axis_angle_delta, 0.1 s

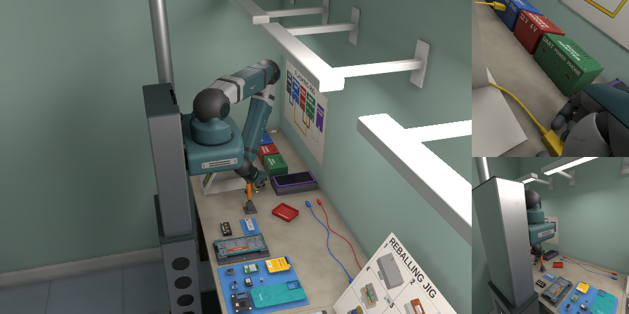R 258 220 -4, -10 19 -98, 89 46 0, 20, tips 17 23 107, 17 71 108, 6 43 74. Base. Camera -139 -1260 1095, 18 83 -52, 97 -23 -3

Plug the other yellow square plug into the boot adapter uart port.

position: 0.0 0.0 0.0; gripper: 1.2; thumb: 0.0 0.5 0.0; index: 0.1 -0.5 0.0; middle: 0.0 0.0 0.0
base: 0.0 0.0 0.0
